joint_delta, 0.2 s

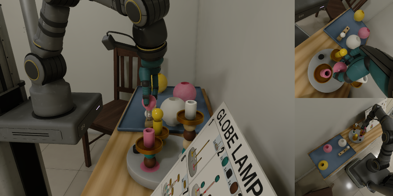R joints 21 24 -16 83 26 87 -126, 422 -183 211, -2 -24 -97, 8 97 -24, 26, tips 14 18 104, 17 57 105, 4 57 105. Torso joints 505. Base. Camera 479 -659 410, -12 92 -38, 99 12 -3

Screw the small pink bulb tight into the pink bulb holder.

R515529500488499489471485t499509498i500494498m500497499 B500500500
